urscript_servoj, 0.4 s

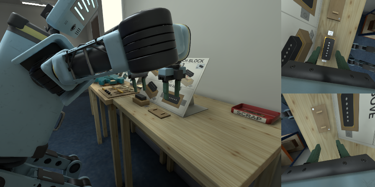R joints -25 111 63 107 102 -92 134, 469 -404 114, 1 -1 -100, 99 -16 1, 51. L joints 132 -5 -96 71 -71 74 -25, 500 -146 87, -3 -25 -97, -99 15 0, 50. Torso joints 354. Base. Camera 23 -746 285, 60 75 -28, 78 -63 -3
servoj([-0.4383, 1.9348, 1.1052, 1.8621, 1.7792, -1.6052, 2.3424]) # right
rq_move(137) # right
servoj([2.3065, -0.0856, -1.6763, 1.2305, -1.2397, 1.2903, -0.4399]) # left
rq_move(139) # left
set_torso([0.354])
set_base([0.000, 0.000, 0.0000])

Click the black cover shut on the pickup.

servoj([2.3861, 0.0461, -1.6096, 1.3088, -1.1852, 1.3898, -0.4665]) # left
